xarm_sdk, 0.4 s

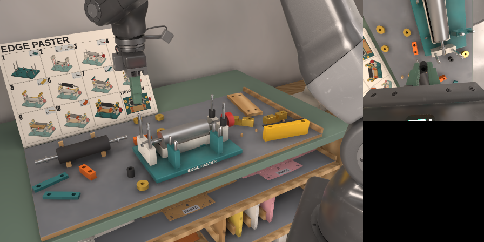R 594 -109 987, 0 0 -100, -73 68 0, 17. Base. Camera 122 483 1319, 44 -76 -48, -87 -49 -4
arm.set_servo_cartesian([593.9, -108.9, 986.9, -179.8, 0.0, -133.2])
arm.set_gripper_position(128)
base.move(0.0, 0.0, 0.0)

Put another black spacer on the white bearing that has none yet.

arm.set_servo_cartesian([569.1, -80.5, 1009.1, -180.0, 0.0, -133.2])
arm.set_gripper_position(0)
